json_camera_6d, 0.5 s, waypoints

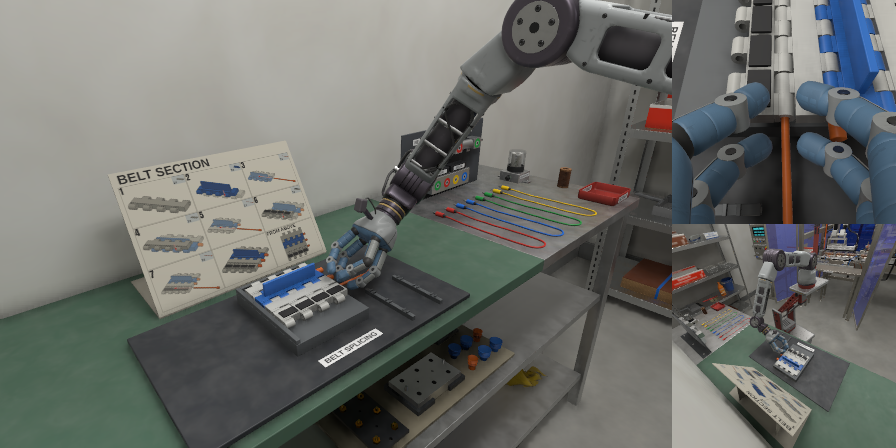R 14 102 848, -60 77 -23, -64 -28 72, 16, tips 18 -16 147, 18 16 147, -18 16 146, -18 -16 146. Base. Camera 490, -3 -92 -39
{"arm": {"position": [0.014, 0.102, 0.848], "rotation": [-0.486, -0.572, -0.661, -0.639, -0.284, 0.715], "gripper": 0.016, "thumb": [0.018, -0.016, 0.147], "index": [0.018, 0.016, 0.147], "middle": [-0.018, 0.016, 0.146], "ring": [-0.018, -0.016, 0.146]}, "base": [0.000, 0.000, 0.000]}

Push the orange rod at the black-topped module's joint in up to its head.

{"arm": {"position": [0.068, 0.071, 0.883], "rotation": [-0.486, -0.572, -0.661, -0.639, -0.284, 0.715], "gripper": 0.004, "thumb": [0.018, -0.010, 0.147], "index": [0.018, 0.010, 0.147], "middle": [-0.018, 0.012, 0.147], "ring": [-0.018, -0.011, 0.146]}, "base": [0.000, 0.000, 0.000]}
